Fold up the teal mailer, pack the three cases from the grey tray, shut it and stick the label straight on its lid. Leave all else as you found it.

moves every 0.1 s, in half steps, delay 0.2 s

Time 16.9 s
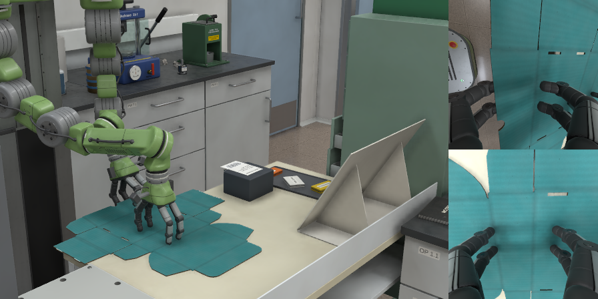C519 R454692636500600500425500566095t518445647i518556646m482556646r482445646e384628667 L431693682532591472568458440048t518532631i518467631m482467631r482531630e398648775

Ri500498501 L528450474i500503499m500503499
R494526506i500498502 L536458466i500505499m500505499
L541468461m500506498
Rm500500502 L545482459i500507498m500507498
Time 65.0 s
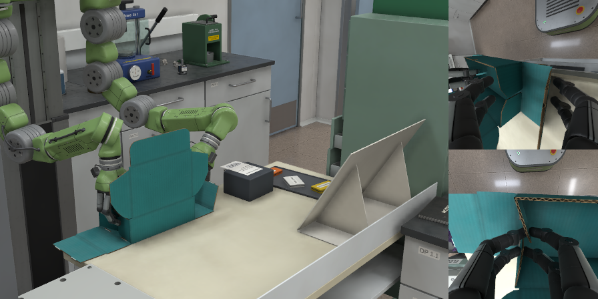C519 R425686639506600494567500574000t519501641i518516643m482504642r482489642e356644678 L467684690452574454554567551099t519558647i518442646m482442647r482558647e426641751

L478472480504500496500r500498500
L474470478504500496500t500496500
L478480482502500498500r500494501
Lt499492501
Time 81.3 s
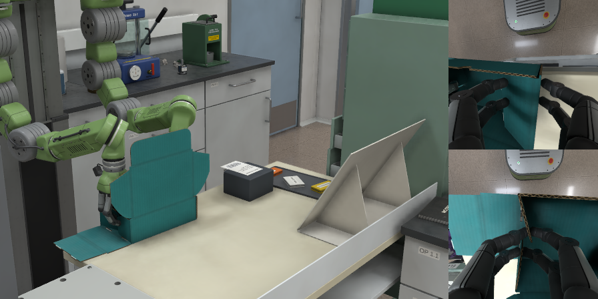C519 R425686639501600500568500574000t519503641i518517644m482503640r482489640e360642675 L455685679482597482571525566051t519535641i518468640m482469639r482535645e416642745

L504526504520500480500i500501499r500499499
L504524506518500482500t500499499
L506522506514500484500
Lm500500499
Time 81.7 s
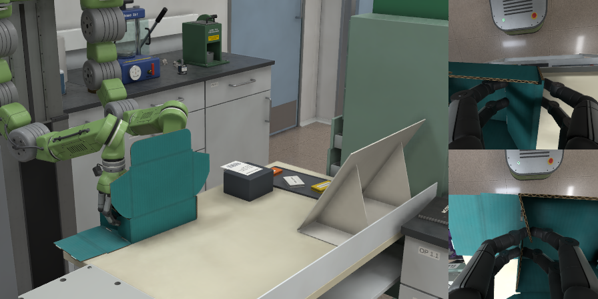C519 R425686639501600500568500574000t519503641i518517644m482503640r482489640e360642675 L456690679494600495573508568050t519535641i518469639m482469639r482534645e414642743

L502506502
hold
R500500500500500500500 L500500500
hold
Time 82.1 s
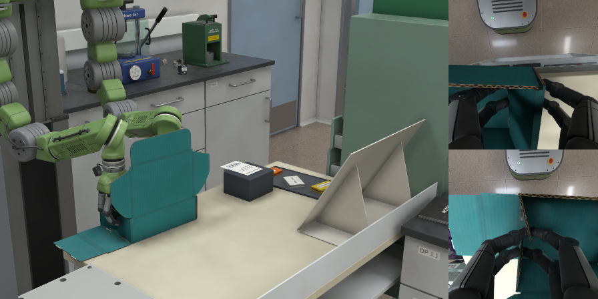C519 R425686639501600500568500574000t519503641i518517644m482503640r482489640e360642675 L457692680499600499573501568048t519534640i518470638m482469638r482534644e414642743

Lr500499499
Li500500499
Lt500499499m500501499
Lr500500499
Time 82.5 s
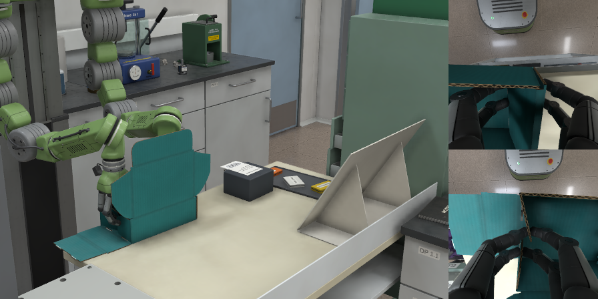C519 R425685639501600500567499574000t519503641i518517644m482503640r482489640e360642675 L457692680499600500573501568048t519534640i518470638m482469638r482533644e414642743

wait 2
Lt500500499i500501499m500501499r500500499
hold
R498506502 L502502504t500499498i500501498m500502498r500499498
R498512504 L504508506i500502498m500502498
R496516506500500502500 L506510508500500498500m500502498
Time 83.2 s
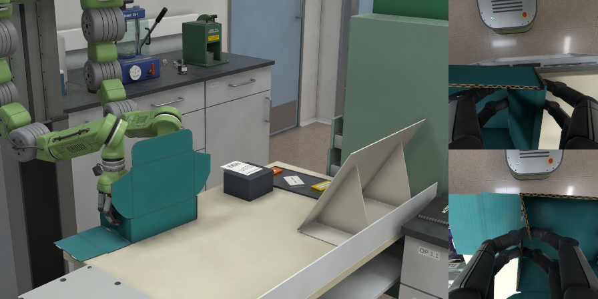C519 R425686639501600500567499574000t519503641i518517644m482503640r482489640e360642675 L457692680499600500573501568047t519533638i518469637m482469637r482532642e414642743

L508510508t500499499m500502498r500500499
L508506508t500499498i500502498m500502498r500499498
L506502508m500502498
L506498506i500502498m500502498r500499498
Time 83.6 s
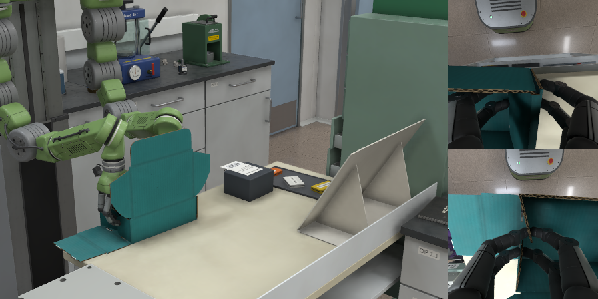C519 R425686639501600500567499574000t519503641i518518644m482503640r482489640e360642675 L458694681500600500573500568045t519532636i518471635m482470634r482531640e414643743

L504496504t500499499i500503498m500503498r500499498
L502494504t500498498i500504497m500504497r500498498
L502494502t500497498i500505497m500506497r500497498
L502494502t500497497i500506496m500506496r500496497
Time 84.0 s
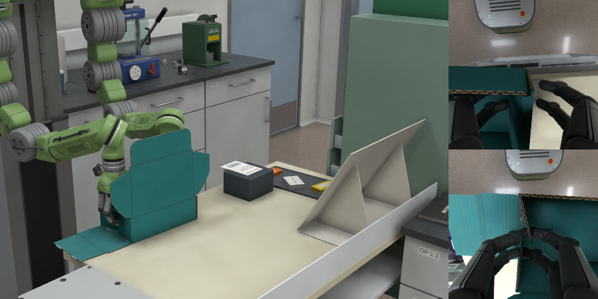C519 R425686639501600500567499574000t519503641i518518644m482503640r482489640e360642675 L459694682500600500573500568044t519531634i518471634m482470633r482530638e414643744

Lt500495495i500508494m500509495r500494493
Lt500492495i500512494m500512494r500491490
Lt500491496i500513495m500514495r500491491
Li500511497r500493495
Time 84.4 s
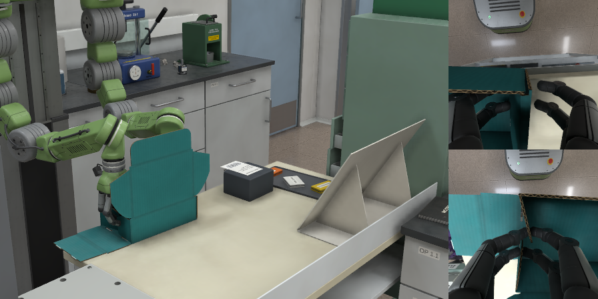C519 R425686639501600500567499574000t519503641i518518644m482503640r482489640e360642675 L459693683500600500573500568035t519526630i518475630m482475630r482524633e414643744

Lt500495499i500510497m500510496r500495498
Lt500495500i500510497m500510497r500495500
Lt500494499i500510496m500511495r500494499
Lt500494499i500511496m500512496r500493499
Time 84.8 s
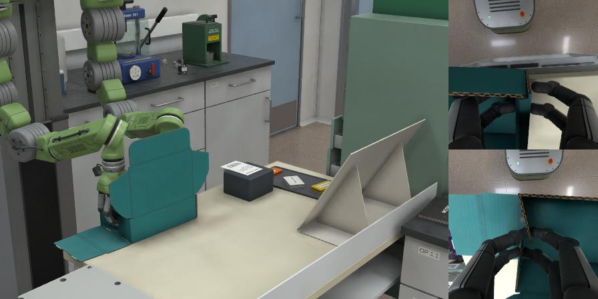C519 R425686639501600500567499574000t519503641i518518644m482503640r482489640e360642675 L459693682500600500573500568018t519518627i518484628m482483628r482516626e414643744

Lt500494498i500513494m500513494r500492497
Lt500494498i500513494m500514494r500491497
Lt500494497i500514492m500514492r500491495
Lt500493497i500515492m500515492r500490495
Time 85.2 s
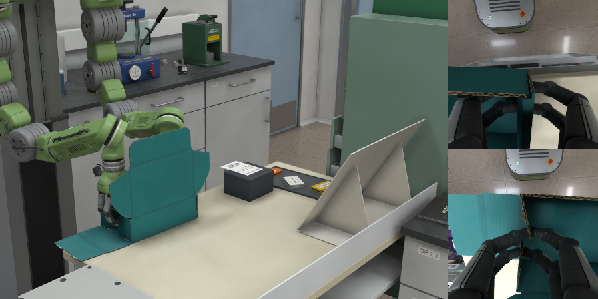C519 R425686639501600500568499574000t519503641i518518644m482503640r482489640e360642675 L459693682500600500573500568012t519514628i518486629m482485629r482514627e414643744

Lt500493496i500515491m500516490r500489494
Li500516490
Lt500492496i500516490m500516490r500488493
Lt500492496i500516490m500516490r500488493
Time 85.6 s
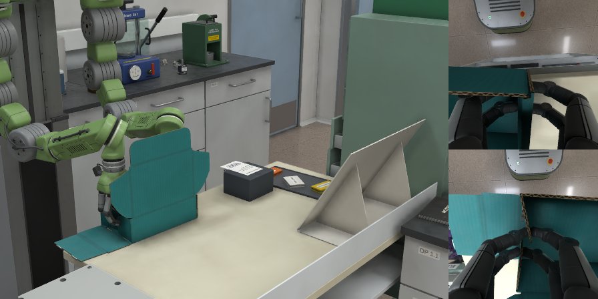C519 R425686639501600500568499574000t519503641i518518644m482503640r482489640e360642675 L459693682500600500573500568010t519513628i518487629m482487629r482513627e414643744

Lr500489494
Rt500505497i500494499m500491495r500509496 Lt500495498i500511493m500512493r500491496
Rt500502499i500498500m500497499r500503499 Lt500497499i500507495m500508495r500495498
R496512502t500499500i500500501m500501500r500499500 Lt500499500i500505497m500505497r500497499
R496508502t500499501i500501502r500499500 Lt500501501i500503498m500503498r500499500
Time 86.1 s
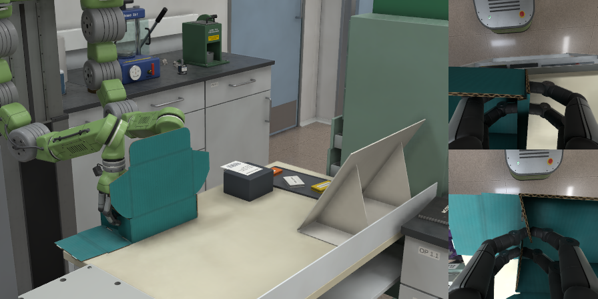C519 R426686639501600500567499574000t518503641i518518643m482503640r482488640e360642675 L459693683500600500573500568005t519511627i518490628m482490628r482511626e414643744

R496500502t500498501i500501502m500502500r500498500 Li500501499m500502499r500501501
R496478502t500498502i500502501m500503500r500498500 Lt500502501i500500499m500501499
R500454504500502500500t500479506i500513502m500509497r500495496 Li500499500m500500499r500501501
R516434512502510498500t500458508i500527503m500519494r500488493 Lt500496500i500503500m500504499r500497500
R534428522504516496500t500450505i500535502m500528494r500479493
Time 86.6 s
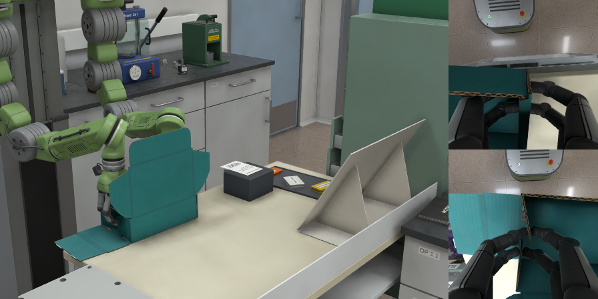C519 R425683639500600500568500574004t518500643i518520646m482505640r482486640e360640675 L460693682500600500573500568008t519513628i518489628m482489629r482513627e414643744

R556444531508512490500t500453501i500534500m500534510r500471510e534458492 L498502502t500497500m500504499e502502498
R575470537512506486500t500464498i500530499m500535511r500467512 Le502500498
R585490543512502482500t500478498i500521498m500535509r500471510
R589502547512500482500t500488497m500526502r500474502
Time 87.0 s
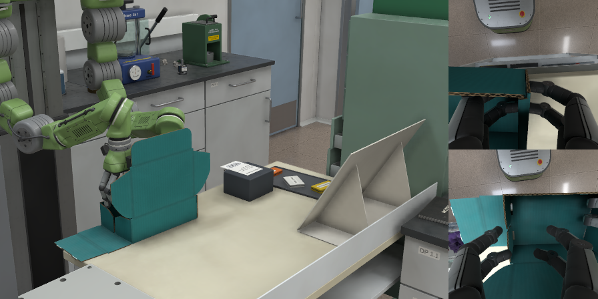C519 R435670644505600504573493568097t518445650i518557648m482536642r482462641e367633673 L459693683500600500573500568006t519511629i518490629m482490629r482512628e414643744

R589506549512498482500t500495498m500522500r500479500
R585510547510498482500t500497499 L498500500
R552526529506500486500 Lt500499500r500499500
R516542512i500501500
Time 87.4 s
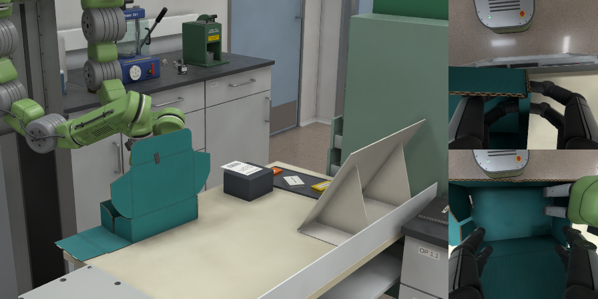C519 R454671655517598513572479567126t518427647i518573647m482570647r482429647e376635673 L460693682500600500573500568006t519512629i518490629m482490629r482512628e414643744

R498544502
R494536498
R492532494
R488534492
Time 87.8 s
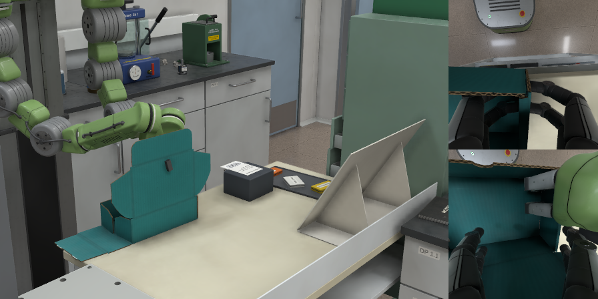C519 R459679657521597515571475566126t518426647i518574647m482574647r482426646e375638674 L459694682500600500573500568006t519512629i518490629m482490629r482512628e414643744

R486540492i500496502
R486544492i500491504m500493503 Li500502499m500503499r500498499
R488546494i500486506m500488505
R490546496i500481508m500483507
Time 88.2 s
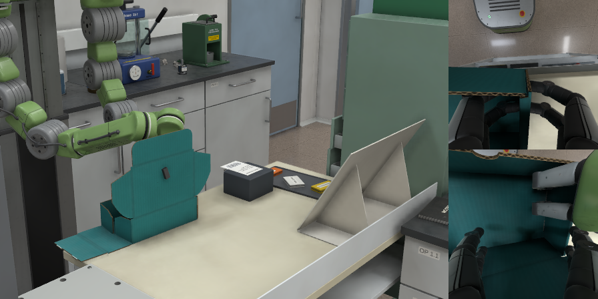C519 R457683656524596517569471566126t518426647i518586641m482585642r482426646e372640673 L459694682500600500573500568006t519512630i518490630m482490630r482512629e414643744

R492542498i500475511m500478510
Ri500471513m500474512
Ri500466514m500470513
Ri500463514m500467513
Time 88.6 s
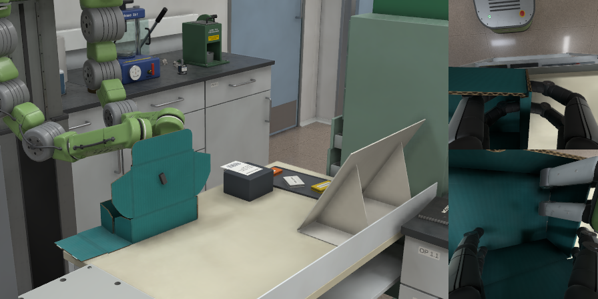C519 R457685655527594519568467565126t518426647i518591637m482590638r482426646e371641673 L459694682500600500573500568007t519512630i518489630m482490630r482512629e414643744

Ri500460514m500465513
R490540498i500458514m500462513 Lr500498498
R488544496i500456514m500461513
R486548496i500453514m500459513
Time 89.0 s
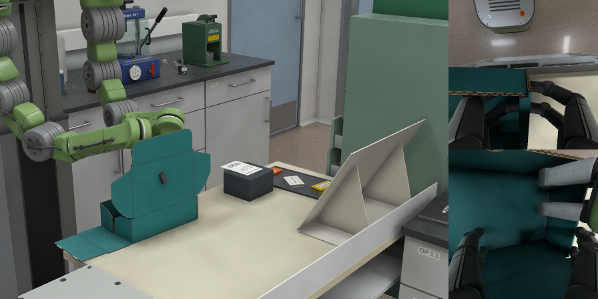C519 R458684656528594519568466565126t518426647i518588639m482586640r482426646e371641673 L459694683500600500573500568007t519512630i518489630m482490630r482512629e414643744

R486550496i500451514m500456513
Ri500448514m500454513
Ri500446513m500453512
Rm500451512 Lr500498499
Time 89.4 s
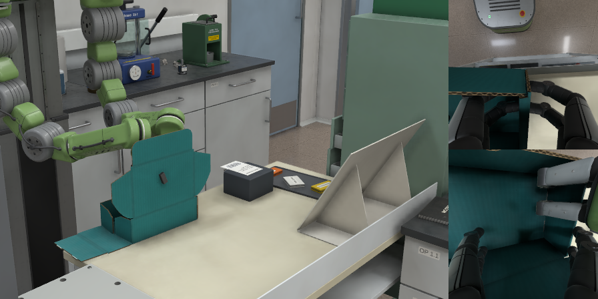C519 R458684656530593520567465565126t518426647i518586641m482584642r482426646e371642673 L459694683500600499573500568007t519512630i518489630m482489630r482512628e414643744

Ri500447512m500450511
R484550492i500446511m500450511
R486532496m500450511 Lt500498499
R490510500486500522500m500450510
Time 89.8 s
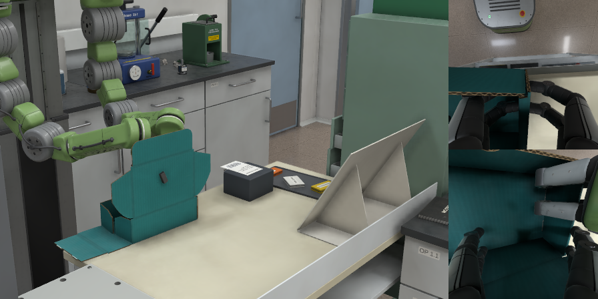C519 R458684656530593521567464565126t518426647i518583642m482581643r482426646e371642673 L459694683500600499573500568007t519512630i518489630m482489630r482512628e414643744

R496496502 L500498500
R496488504m500458506 Li500503498m500505497r500500501
R492496500i500463504m500467503 Lr500501501
R490504494i500471503m500476502
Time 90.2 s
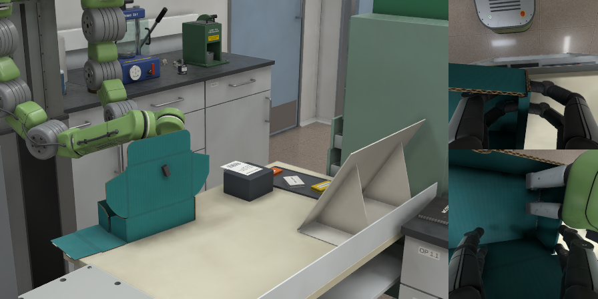C519 R459679658525595518569469566119t518426647i518562650m482559651r482426646e374639673 L459694682500600499573501568007t519511629i518488630m482486631r482511628e414643744

R486514492i500477502m500483501
R486524492i500482502m500488501
R482536488496500506500i500485502m500492501
R478548486i500487502m500495501
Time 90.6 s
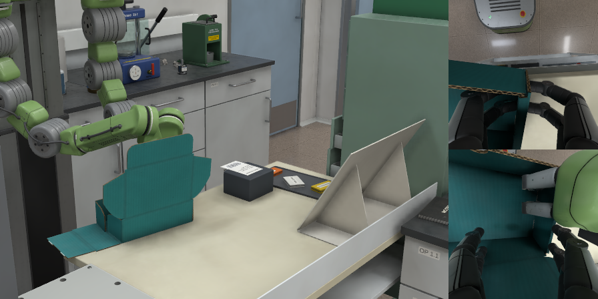C519 R459678657524596516569472566116t518426647i518559651m482555652r482425646e375639674 L459693682500600499574500568007t519511629i518488630m482485631r482511628e414643744

R478558486i500487502m500495501
R480564488i500484504m500493502
R482566490i500481505m500491503
R486568494i500478506m500488504r500497499
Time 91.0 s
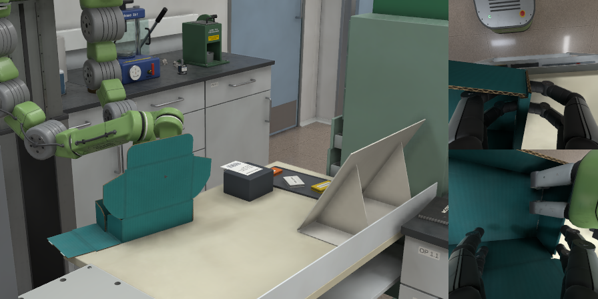C519 R457681655527595518569468565126t518426647i518574646m482571647r482429647e372640673 L459693682500600500573500568007t519511629i518488630m482485632r482511628e414643743

R490564496r500495498 Lm500508495
Ri500471509r500494498
Ri500468510m500480507r500493498 Lm500509495
Ri500467510m500478507r500492497
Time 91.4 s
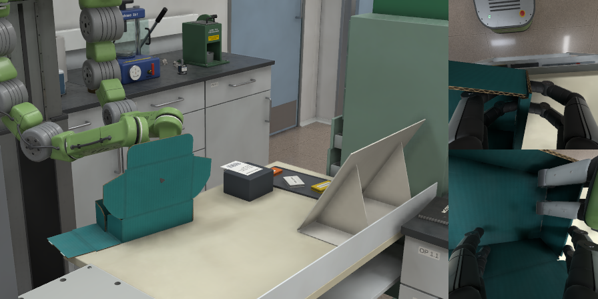C519 R456683654529594519569466564126t518426647i518581643m482579644r482430648e370641673 L458693682500600500573500568007t519511630i518488630m482485632r482511628e414643743

R494552500i500465511m500477508r500491497
R496534502i500464511
R498516502i500462511m500476508r500490496
R500500504i500462510m500476508r500490496
R498488504i500464508m500478506r500492496
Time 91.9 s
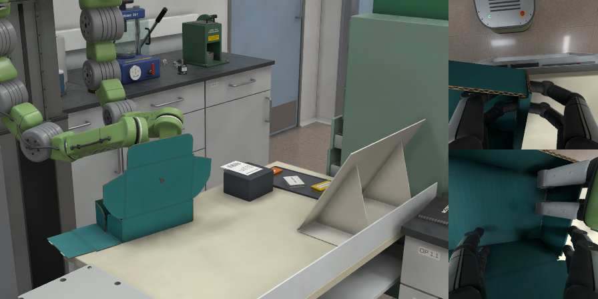C519 R456682655528594520569466564126t518426647i518578645m482576646r482428648e371641673 L459693682500600500573500568007t519511629i518488630m482485631r482511628e414643744

R496486502488504512500m500482505
R492488496492508510500m500487503r500499499
R490494494494506506500i500477504m500492502r500503501
Ri500486502m500498500r500505502 Lt500499500
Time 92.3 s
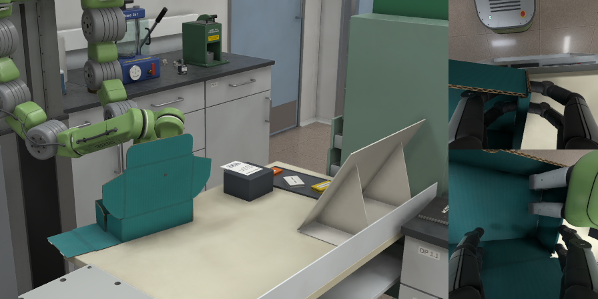C519 R457678656524596516571471564121t518426647i518563651m482562651r482420644e373639673 L459693682500600500573500568006t519511629i518489630m482485631r482511628e414643744

Ri500518496m500513496r500505502 Lt500498499i501503499m501506496r500498499
R498498502i500527494m500517495r500504502 Lm501504497r500497499
R500498502i500526493 Lm501504498
R504494506500492500500m500508497 Lm501504498
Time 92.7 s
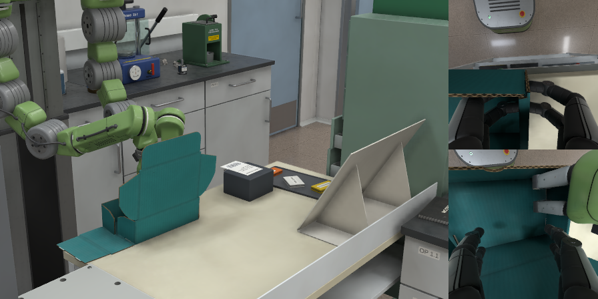C519 R456678655522597514573474563111t518426647i518553652m482562650r482424646e373639674 L459693682500600500573500568006t519511629i518489630m482490629r482513629e414643744

R510490508500484502500i500507498 Li501504499m501504498
R510496510m500502499
R506506508498496500500i500501500
R500508504
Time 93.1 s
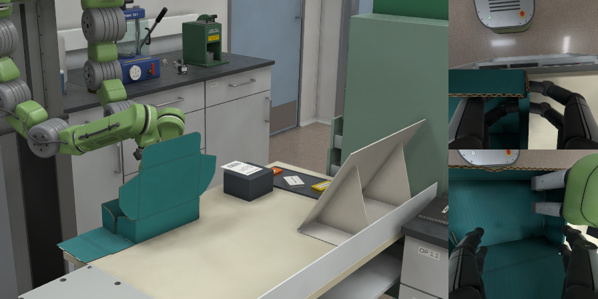C519 R458677656520597515569475568126t518426647i518574647m482573647r482426647e376637673 L459693682500600500573500568006t519511629i518490630m482490629r482512629e414643744

R498504502
hold
hold
hold
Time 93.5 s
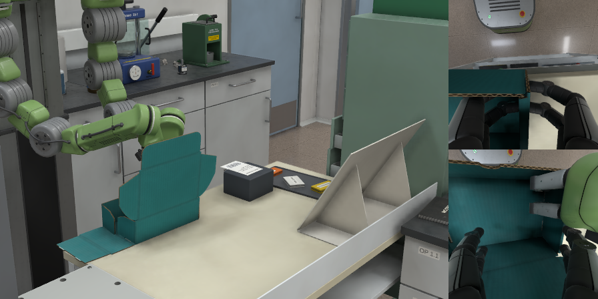C519 R458678657520597515568475569126t518426647i518574647m482574647r482426647e376638674 L459693682500600500573500568006t519511629i518490630m482490629r482512629e414643744

Lt499497499i501504498m501504498r500498500
hold
R496498500
hold
R498498500
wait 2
R500508500502500498500
R500516500
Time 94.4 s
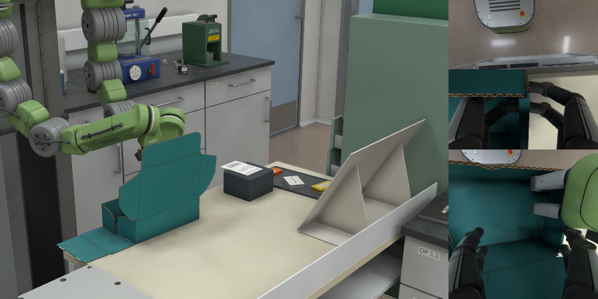C519 R458678656520597515568475569126t518426647i518574647m482574647r482426647e376638674 L459693682500600500573500568005t518511629i518490630m482490630r482513629e414643744

R498524498
R494532498
R492540498m500498501
R494544498i500492503m500495502
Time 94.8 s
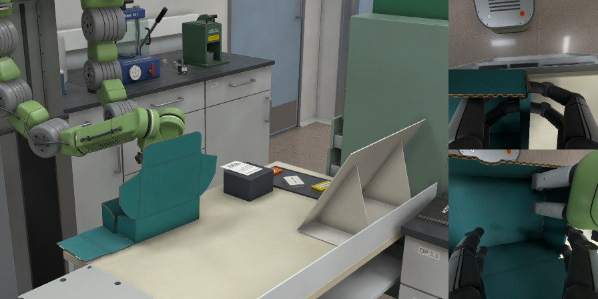C519 R458681656522596517568473568126t518426647i518579644m482577645r482426647e374639673 L460693683500600500573500568005t518511630i518490630m482491630r482513630e414643744

R494542498i500488505m500491504
R494544500i500486506m500488505
R496542504i500483508m500486506
Rt499497499i500480509m500483507
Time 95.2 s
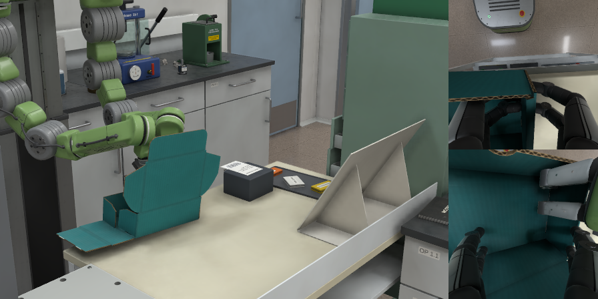C519 R457684655526595519566468568126t519428647i518585641m482584642r482426647e373640672 L459693683501600500573500568006t518512630i518490630m482491629r482514630e414643744

Ri500477510m500481508
Ri500475510m500479509
R500534506t499497498i500473510m500477509
R498518506t499497498i500472510m500476509 Lt501496497m500502499r500497499
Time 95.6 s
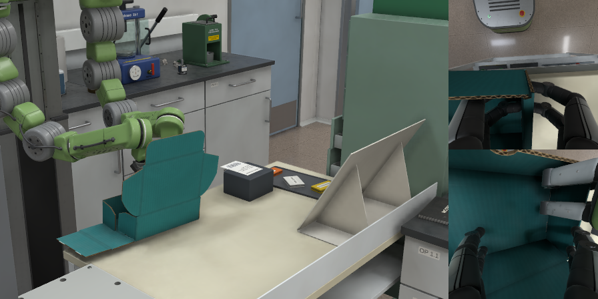C519 R457684655527594521566466567126t519427647i518584642m482583642r482426647e372641672 L459693682500600500573500568006t518512630i518490630m482491629r482514630e414643744

R498500504i500470510m500475509
R498484504t500500501i500470509m500475508
R498476504490502512500t501501501i500473507m500478506
R500474504496500510500t501502501
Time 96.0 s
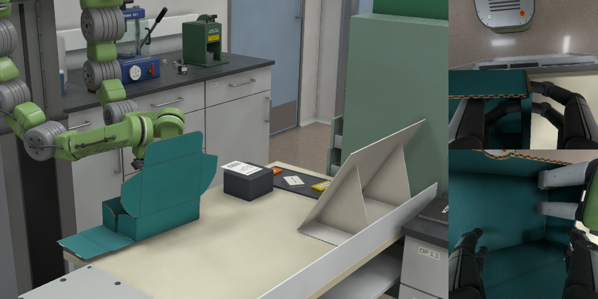C519 R458682655525595520566468567126t518424645i518575646m482574647r482426647e373640673 L459693682500600500573500568005t519511629i518490630m482491630r482513630e414643744

R504476508500500506500i500499500m500506498
R506488508500500504500i500517496m500516496
R504502508500500502500i500520495m500517495
R502508504i500515496
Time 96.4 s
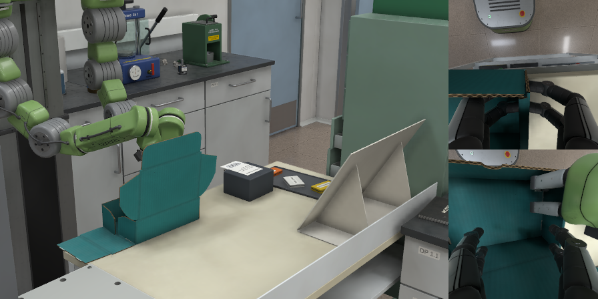C519 R458677656521596519568472567113t519426647i518555652m482560651r482426647e376637672 L460693682500600500573500568005t519511629i518490630m482491630r482513629e414643744

R498508502
R498504502m500502499
Ri500501499
hold
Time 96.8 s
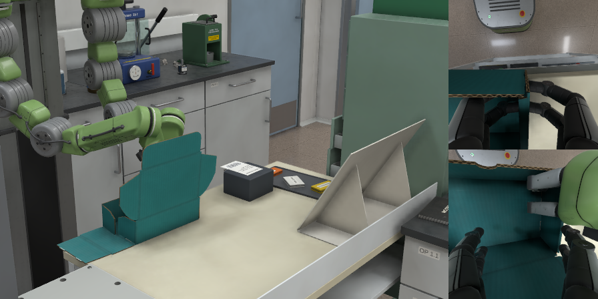C519 R459679657520596519568472568126t519426646i518573647m482573647r482426647e377637673 L460693682500600500573500568005t519511629i518490630m482491630r482513629e414643744

hold
R496506498 Li500505497
R496516496
R492524494
R490532492
